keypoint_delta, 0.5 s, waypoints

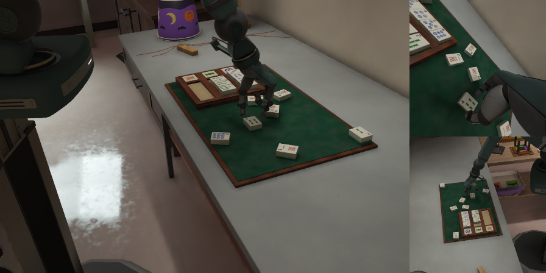R 97 484 884, -22 96 -16, 91 26 33, 26, tips 15 18 124, 15 76 125, 6 44 74. Base. Camera 1412, -3 53 85, 100 6 0

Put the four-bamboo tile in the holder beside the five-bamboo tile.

R500528500507502502494498498t500505500i500495500m500500500 B500500500
